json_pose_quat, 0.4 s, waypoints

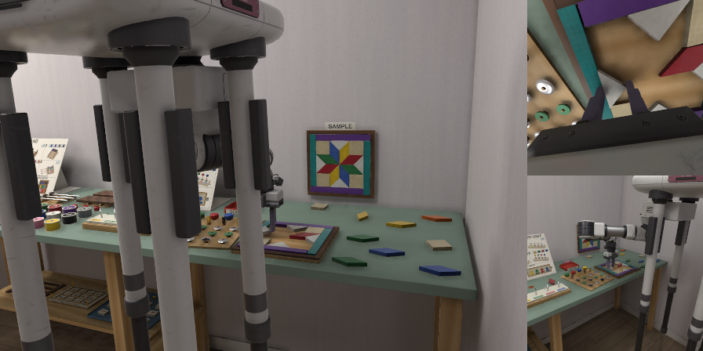R 553 -6 41, -1 -1 -100, 0 -100 1, 37. Base. Camera -609 -487 479, 90 37 -21, 37 -93 -4
{"arm": {"position": [0.553, -0.006, 0.041], "rotation": [0.003, 1.000, 0.002, -0.004], "gripper": 0.037}, "base": [0.000, 0.000, 0.000]}

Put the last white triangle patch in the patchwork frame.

{"arm": {"position": [0.552, -0.005, 0.035], "rotation": [0.003, 1.000, 0.002, -0.003], "gripper": 0.052}}
